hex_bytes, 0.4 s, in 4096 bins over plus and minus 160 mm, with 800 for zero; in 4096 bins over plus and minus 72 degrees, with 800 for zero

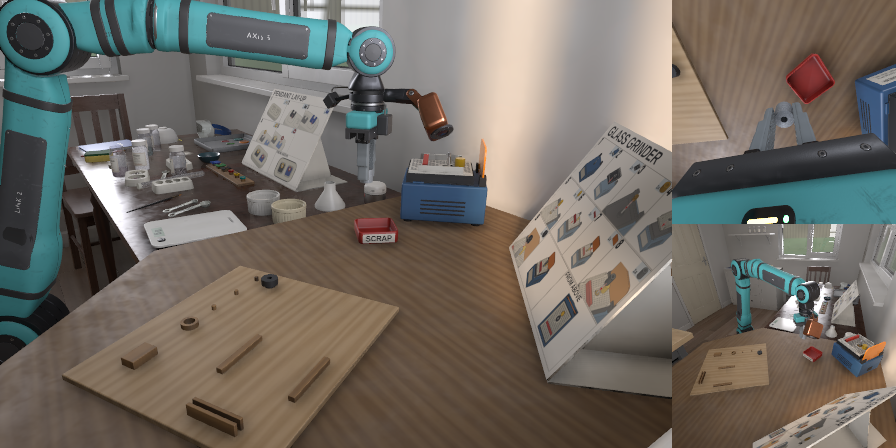R 58 254 936, 0 100 0, 38 1 92, 24. Base. Camera 414, 0 36 93, 100 0 0

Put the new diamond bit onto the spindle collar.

628C2D6CA800800800FFF800800800
